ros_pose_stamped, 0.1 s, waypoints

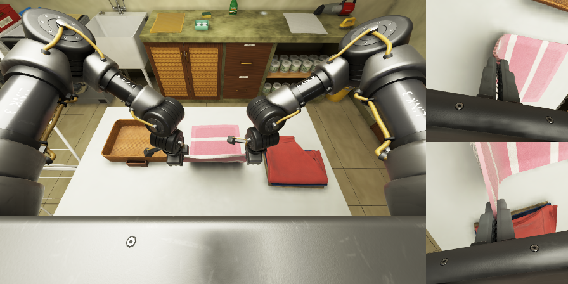R 419 -146 202, 20 0 -98, 98 0 20, 3. L 411 133 206, 21 0 -98, 98 1 21, 4. Base. Head 0 58. Camera 119 0 787, 53 0 -85, 0 -100 0
right_pose: {position: {x: 0.4193, y: -0.1455, z: 0.2016}, orientation: {x: 0.702, y: 0.705, z: 0.072, w: 0.073}}
right_gripper: {position: 0.0031}
left_pose: {position: {x: 0.4113, y: 0.1326, z: 0.2057}, orientation: {x: 0.701, y: 0.706, z: 0.073, w: 0.074}}
left_gripper: {position: 0.0040}
base: {forward: 0.0000, left: 0.0000, turn_left: 0.000}
head: {pan: -0.001, tilt: 1.012}

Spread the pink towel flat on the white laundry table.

right_pose: {position: {x: 0.3624, y: -0.1467, z: 0.1461}, orientation: {x: 0.703, y: 0.706, z: 0.057, w: 0.061}}
right_gripper: {position: 0.0000}
left_pose: {position: {x: 0.3544, y: 0.1338, z: 0.1497}, orientation: {x: 0.702, y: 0.707, z: 0.060, w: 0.058}}
left_gripper: {position: 0.0000}
head: {pan: 0.003, tilt: 1.012}
